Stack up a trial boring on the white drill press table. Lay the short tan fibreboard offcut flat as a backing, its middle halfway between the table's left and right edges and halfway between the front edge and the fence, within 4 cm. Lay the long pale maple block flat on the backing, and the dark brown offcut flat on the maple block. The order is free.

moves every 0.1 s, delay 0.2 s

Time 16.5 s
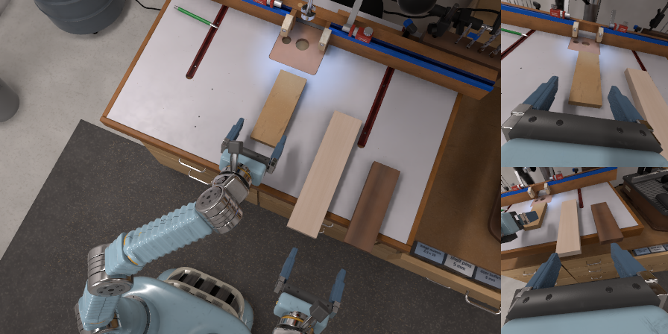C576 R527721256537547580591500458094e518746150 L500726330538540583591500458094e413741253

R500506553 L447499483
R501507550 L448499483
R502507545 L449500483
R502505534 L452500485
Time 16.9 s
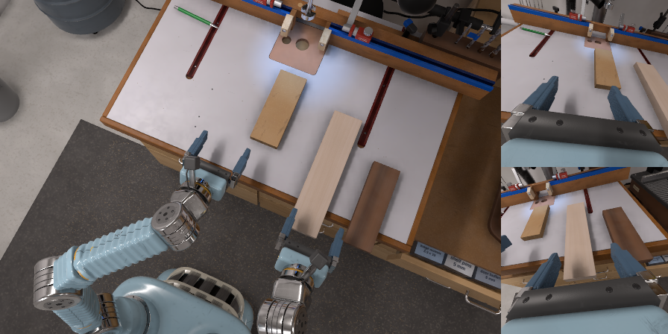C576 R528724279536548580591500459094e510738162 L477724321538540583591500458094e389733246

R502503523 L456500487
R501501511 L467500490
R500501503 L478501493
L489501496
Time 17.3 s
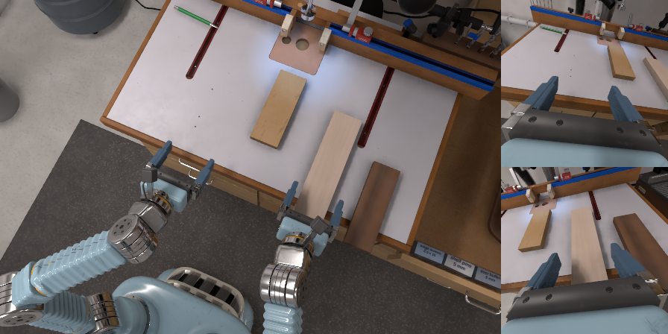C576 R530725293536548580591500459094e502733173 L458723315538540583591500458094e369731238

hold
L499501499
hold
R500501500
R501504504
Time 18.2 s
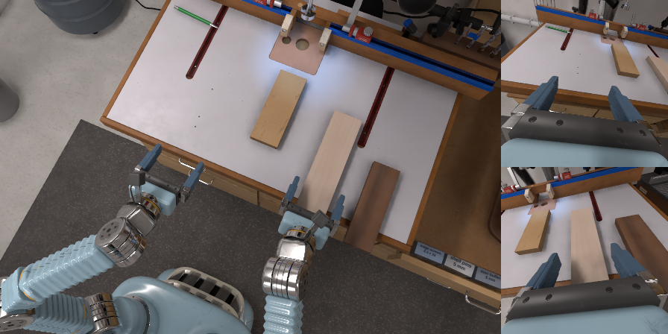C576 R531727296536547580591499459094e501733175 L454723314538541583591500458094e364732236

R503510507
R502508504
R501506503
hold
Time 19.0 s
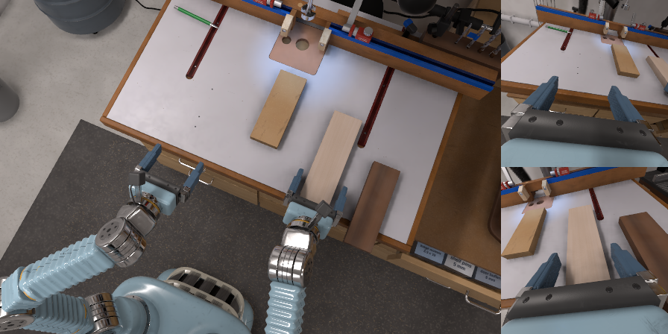C576 R534733301536547581591500459094e499732179 L454723314538541583591500458094e364732236

R499500499500500500462
hold
R499500499
hold
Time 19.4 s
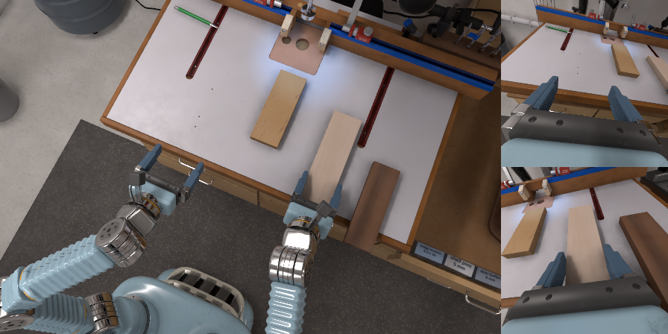C576 R534733301536547581591500460069e499732179 L454723314538541583591500458094e364732236

R499498499
R499493499
R499487499
R499483498
R499484498
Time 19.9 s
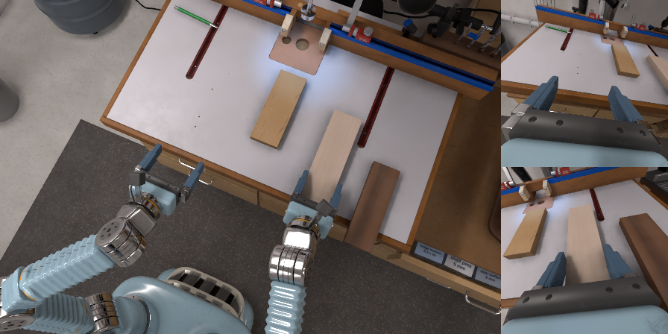C576 R534731301536548580592500460069e499732180 L454723314538541583591500458094e364732236

hold
hold
hold
R495499505
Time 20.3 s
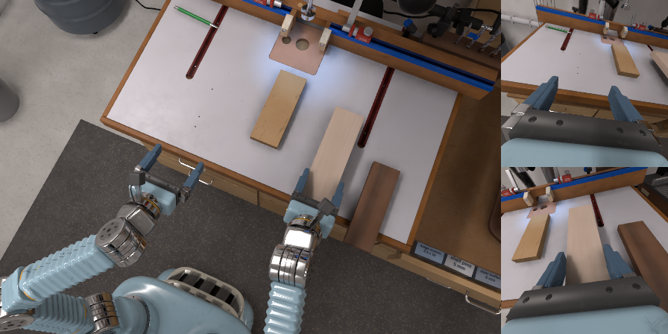C576 R534726301536547580591500460069e498732182 L454723314538541583591500458094e364732236

R490498513
R482497523501500499500
R476497531e477499533
R473497536e474501540
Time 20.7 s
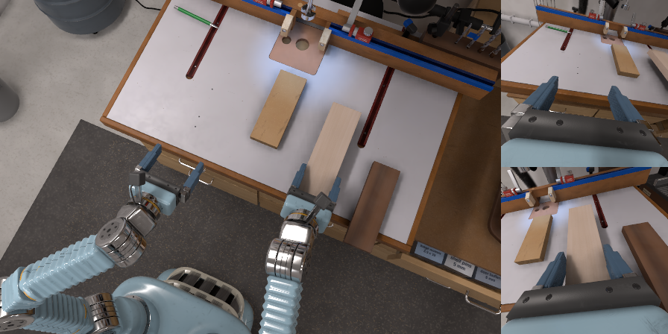C576 R532726303536547580592500460069e496732184 L454723314538541583591500458094e364732236

R471496539
R472498538
R472499537
R475501535
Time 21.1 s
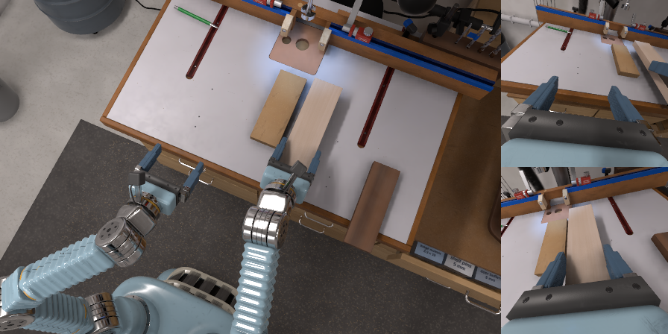C576 R520725320536547580591499460069e487732200 L454723314538541583591500458094e364732236

R479502532
R484504527
R489505521
R493506514
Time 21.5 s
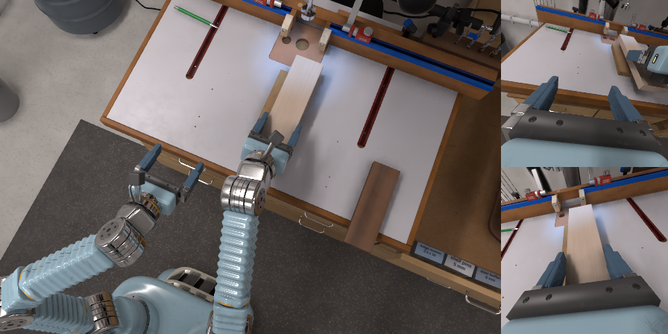C576 R511725335536547580591499460069e480738218 L454723314538541583591500458094e364732236

R496507509
R499505503
R500504499
R500501498
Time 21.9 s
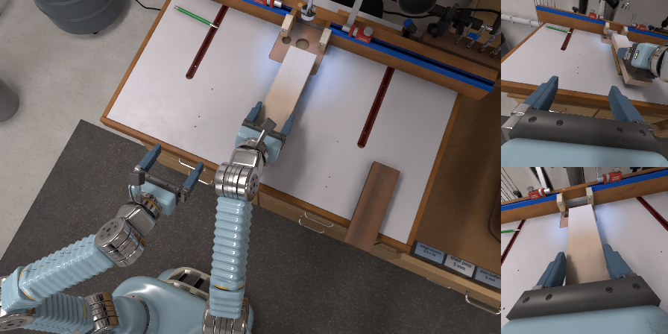C576 R508728341536547581591499460069e479743226 L454723314538541583591500458094e364732236

R500501498500500500525
hold
hold
hold
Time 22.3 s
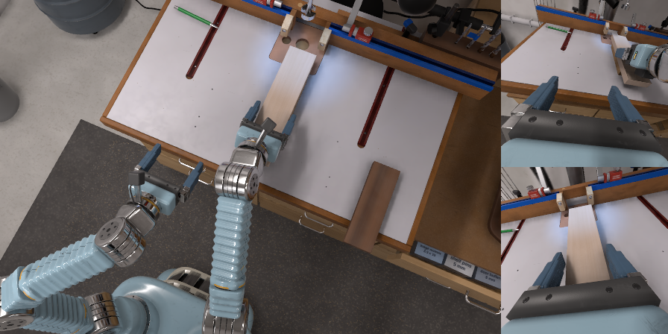C576 R508728342536547581591500460084e479743226 L454723314538541583591500458094e364732236

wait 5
R501502497
hold
R500501498
hold
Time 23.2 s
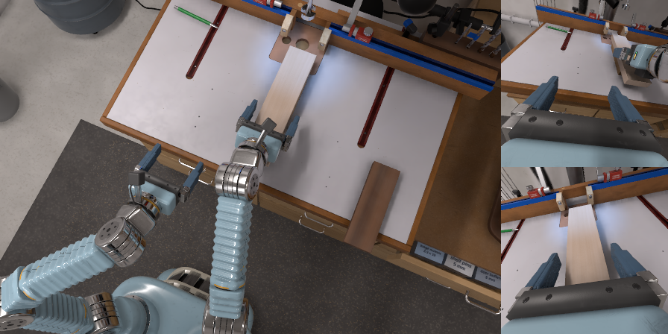C576 R508729342536547581591499460094e479743226 L454723314538541583591500458094e364732236

R499500497
R498495493
R496489486
R495484475
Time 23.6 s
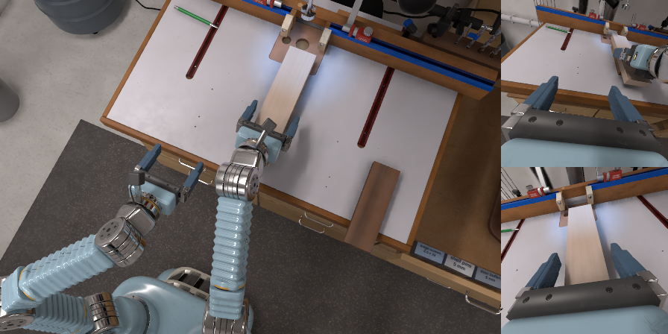C576 R508729341536547581591499460094e479743225 L454724314538541583591500458094e364732236

R498483464
R510487458
R522494456501500500500
R530499456
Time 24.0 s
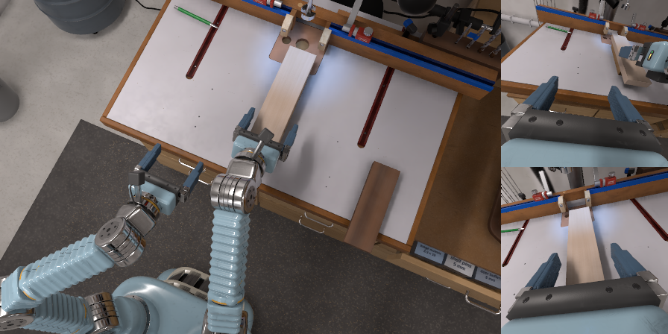C576 R507722332536547581591499460094e479738217 L454723314538541583591500458094e364732236

R531501457
R532502459501500500500
R533502459
R533502459501500500500
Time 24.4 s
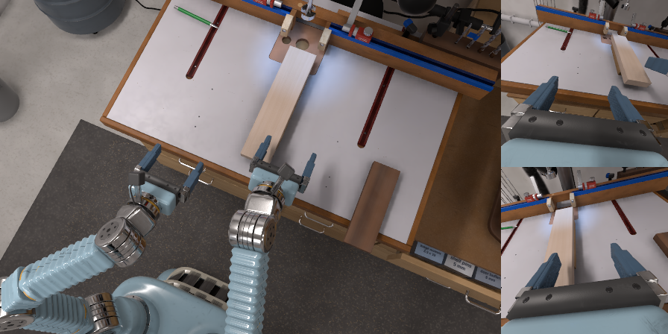C576 R517721315536546581592500460094e487731196 L454723314538541583591500458094e364732236

R533502460
R534503461501501499500
R534504461
R533505461501500500500e529513468
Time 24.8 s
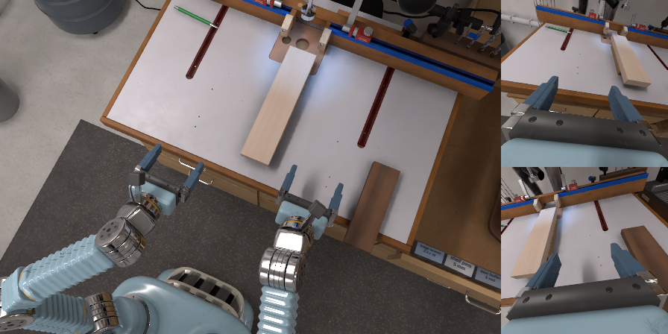C576 R531721298536544582592500460094e498732179 L454723314538541583591500458094e364732236

R533506462e528515471
R532508466500500500500
R529508470
R521507479
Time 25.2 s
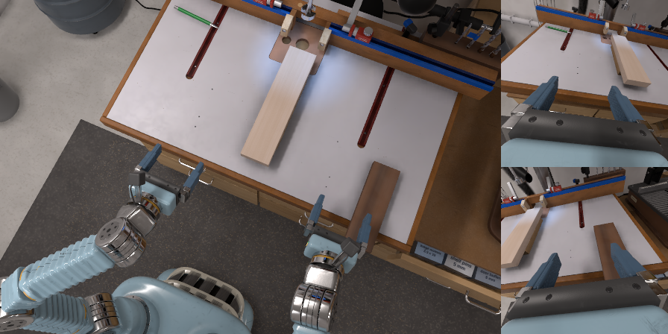C576 R543722284536542583592500460094e510738165 L454723314538541583591500458094e364732236

R513505486
R506503493
hold
R499500499
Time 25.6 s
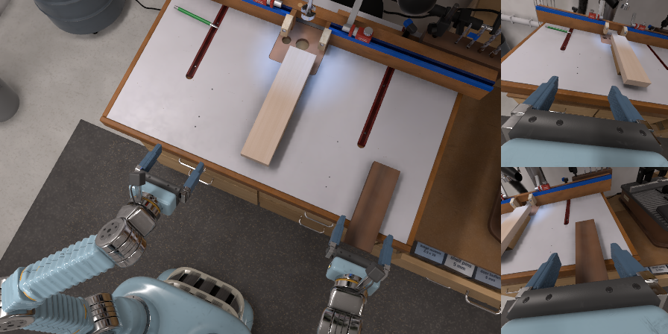C576 R554725273536542583592500460094e516742157 L454723314538541583591500458094e364732236

hold
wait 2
R498500500
R497500501
hold
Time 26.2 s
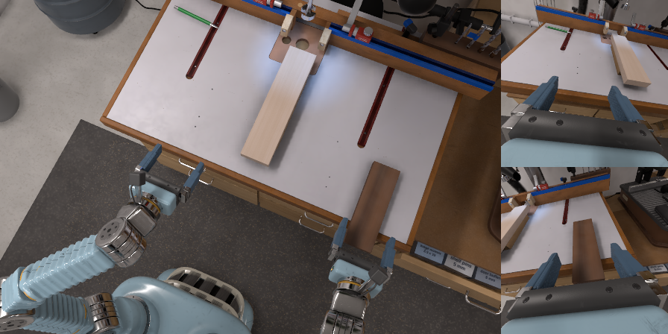C576 R555726272537542583591500460094e516742157 L454723314538541583591500458094e364732236

hold
hold
R501504504
R503508509
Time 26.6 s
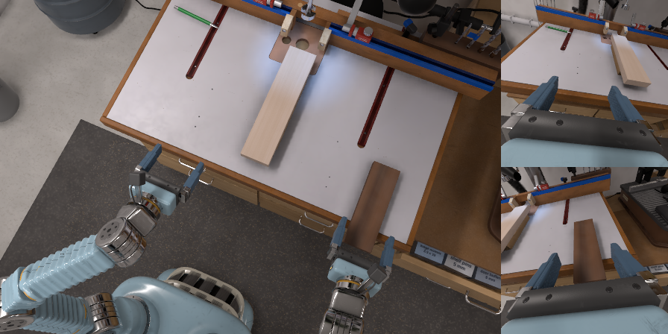C576 R555725272537542583591500460094e516742157 L454723314538541583591500458094e364732236

R504511513
R504512513501500500500
R503511511
R502510507
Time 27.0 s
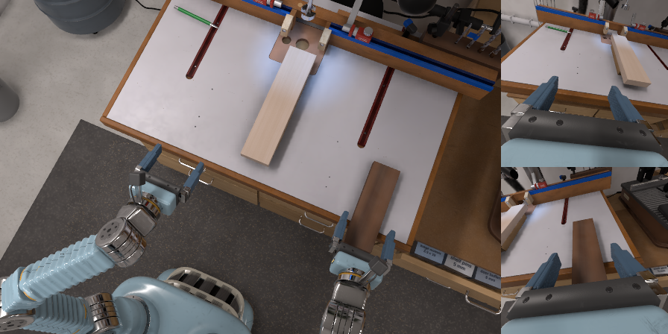C576 R557729277537543583591500460094e515741159 L454723314538541583591500458094e364732236

R501508505
R500506503
hold
hold
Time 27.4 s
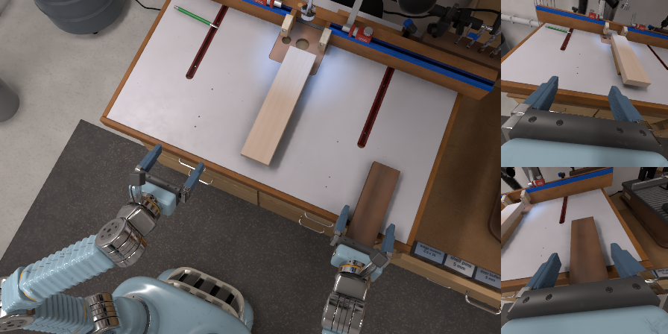C576 R558733280537542583591500459094e514740161 L454723314538541583591500458094e364732236

hold
R499501499500500500460
R499501499500500500460
R499500499500500500460
R499500499500500500465
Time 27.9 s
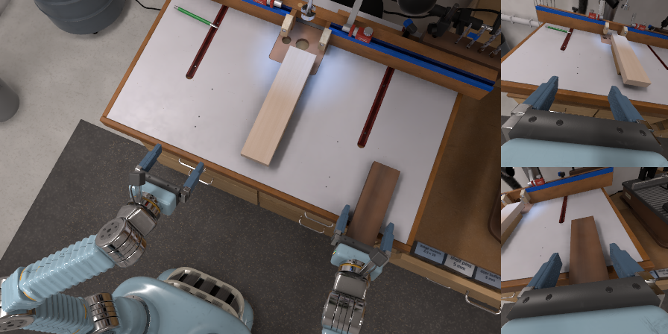C576 R558733280537542583591500460083e514740161 L454723314538541583591500458094e364732236

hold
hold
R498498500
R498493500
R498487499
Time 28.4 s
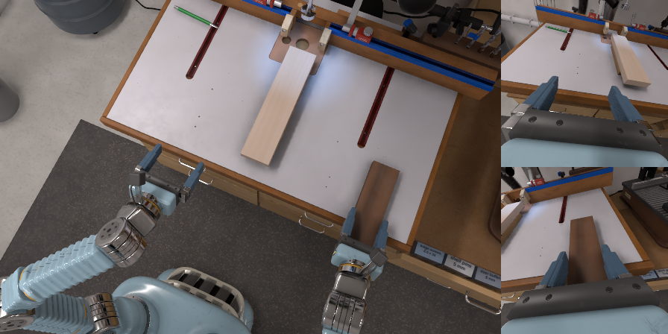C576 R558733280537542583591500459062e514740161 L454723314538541583591500458094e364732236

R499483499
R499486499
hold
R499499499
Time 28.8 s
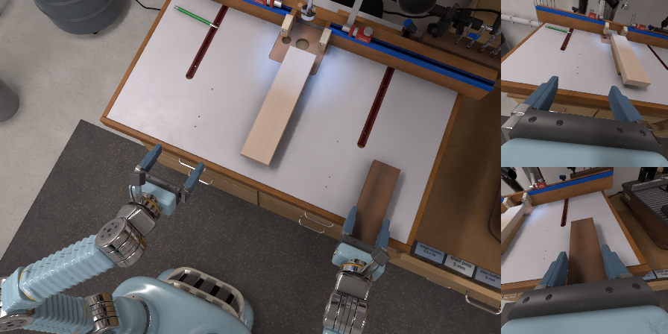C576 R558728280536542583591501460063e513739163 L454723314538541583591500458094e364732236

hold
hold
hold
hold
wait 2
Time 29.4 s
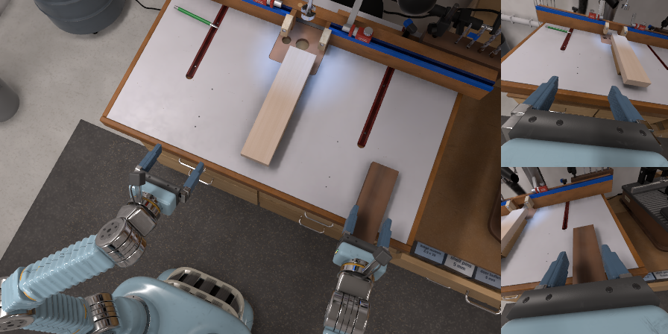C576 R558726280536542583591501460062e512739164 L454723314538541583591500458094e364732236

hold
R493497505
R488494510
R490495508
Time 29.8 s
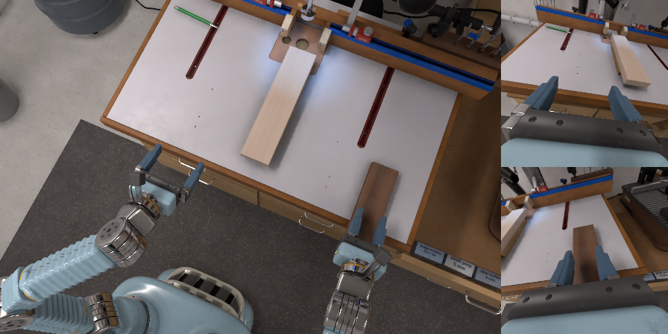C576 R558726280536542583591501460041e512739164 L454723314538541583591500458094e364732236

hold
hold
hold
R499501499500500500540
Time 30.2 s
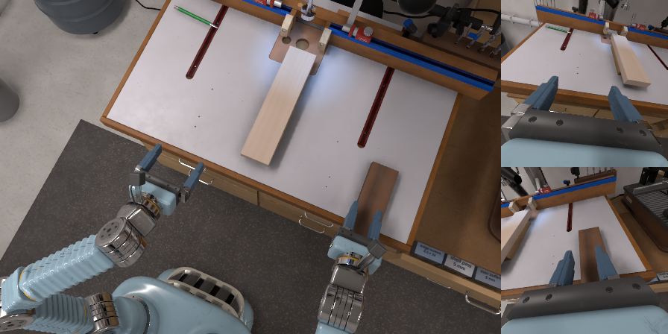C576 R555725283537542583591501459041e510737167 L454723314538541583591500458094e364732236

R499501499500500500540
R499500499500500500540
R498500499500500500532
hold
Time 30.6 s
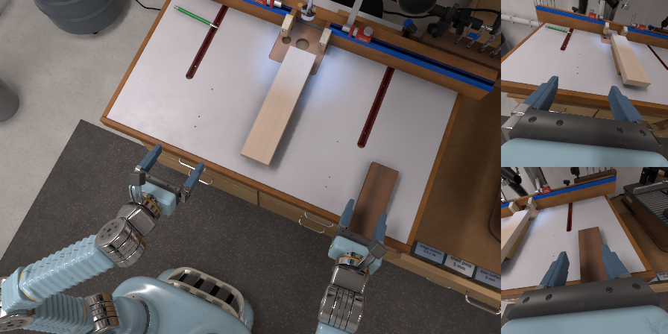C576 R556725283536542583591501459062e510737167 L454723314538541583591500458094e364732236

hold
R499501498
R500505495
R502509491
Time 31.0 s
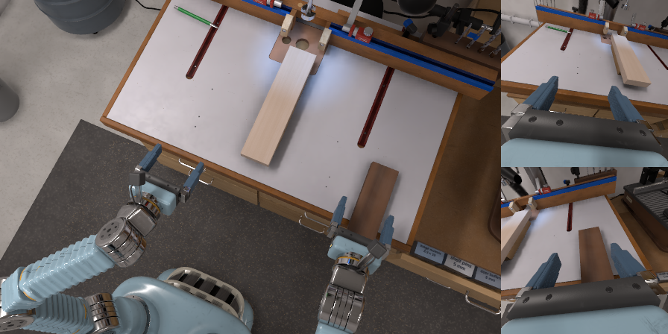C576 R555725283536542583591501460094e510737167 L454723314538541583591500458094e364732236

R503512488500500499500
R503514488
R502514493
R502512499
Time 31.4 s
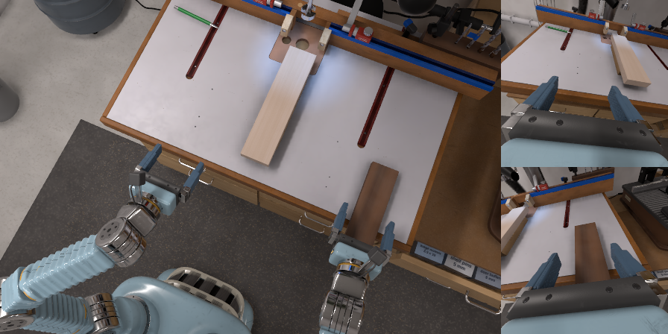C576 R556728280537542583591500459094e513739163 L454723314538541583591500458094e364732236

R501509502
R500506502
R499503501
hold
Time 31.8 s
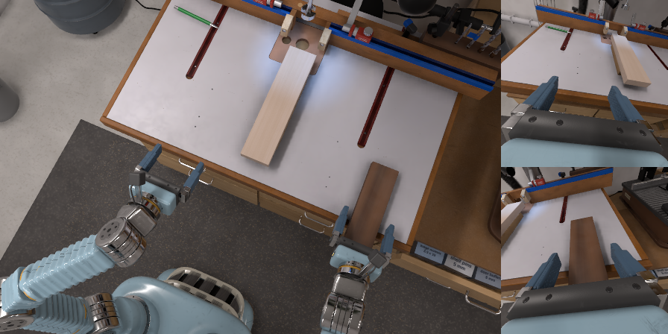C576 R558733280537542583591500459094e514740161 L454723314538541583591500458094e364732236

hold
R499500499500500500460
R499500499500500500460
R499500499500500500460
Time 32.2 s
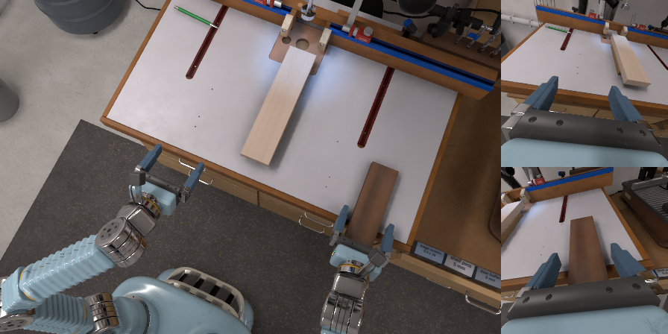C576 R558733280537542583591500459093e514740161 L454723314538541583591500458094e364732236

R499501499500500500470
hold
hold
R499500499
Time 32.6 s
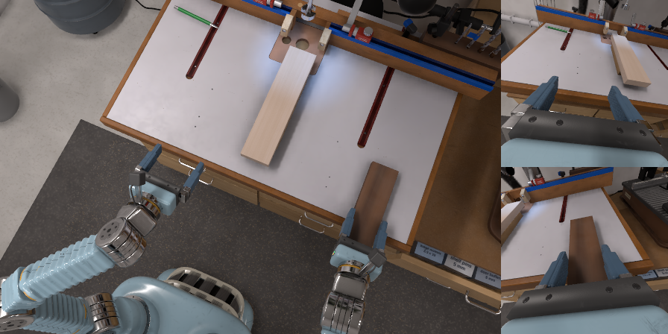C576 R558733280537542583591500460062e514740161 L454723314538541583591500458094e364732236

R499495499
R498490499
R498485499
R499484499
R499489499
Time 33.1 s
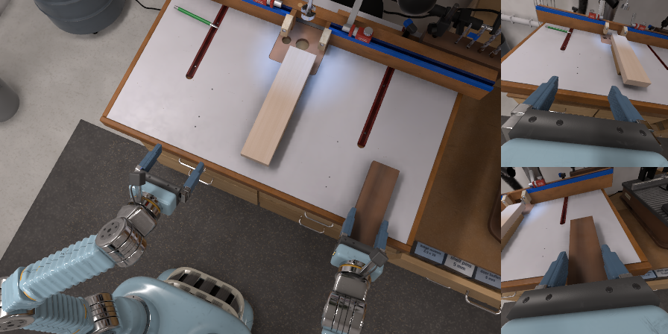C576 R558730280537543583591500460062e514740162 L454723314538541583591500458094e364732236

hold
hold
R499500499
R498499500
R493498506
